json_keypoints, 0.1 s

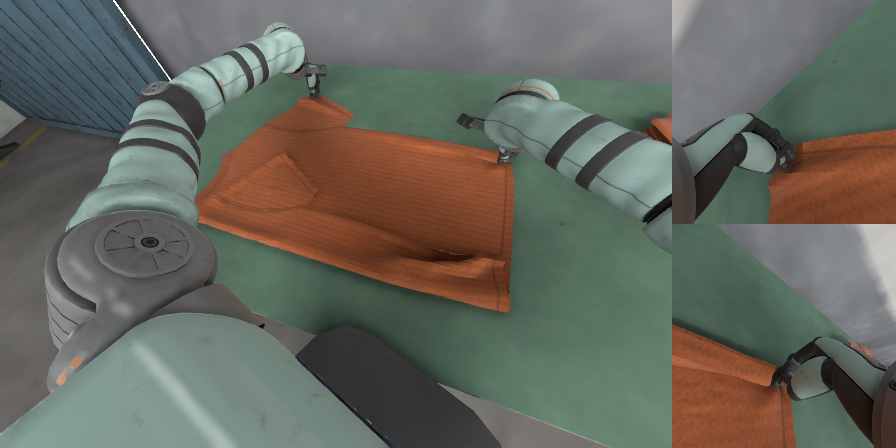R 657 47 12, 0 0 -100, 96 -26 0, 0, tips 12 45 99, 17 34 99, 7 49 105. L 638 563 20, 0 0 -100, -88 -48 0, 0, tips 11 -48 98, 17 -39 101, 4 -35 98. Base. Head 38 50. Camera 166 50 466, 32 39 -86, 60 -79 -14
{"right": {"points": [656.8, 47.4, 131.9, 647.1, 49.8, 11.9, 666.4, 44.5, 11.9], "thumb": [12.4, 44.9, 98.7], "index": [17.0, 34.2, 99.3], "middle": [6.6, 49.3, 105.0]}, "left": {"points": [638.0, 563.7, 140.3, 629.5, 558.6, 20.3, 647.0, 568.3, 20.3], "thumb": [11.3, -48.3, 97.8], "index": [17.5, -38.7, 101.3], "middle": [4.1, -35.0, 97.9]}, "base": [0.0, 0.0, 0.000], "head": [0.664, 0.873]}

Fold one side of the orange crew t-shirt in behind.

{"right": {"points": [657.0, 47.3, 130.1, 647.0, 49.9, 10.1, 666.7, 44.5, 10.1], "thumb": [17.5, 66.9, 82.7], "index": [15.8, 24.6, 92.8], "middle": [4.4, 34.5, 97.6]}, "left": {"points": [638.4, 564.3, 144.9, 623.5, 555.6, 24.9, 653.9, 572.4, 24.9], "thumb": [12.3, -26.3, 104.5], "index": [18.4, -52.6, 105.4], "middle": [3.0, -51.1, 104.9]}, "base": [0.2, 0.0, 0.000]}
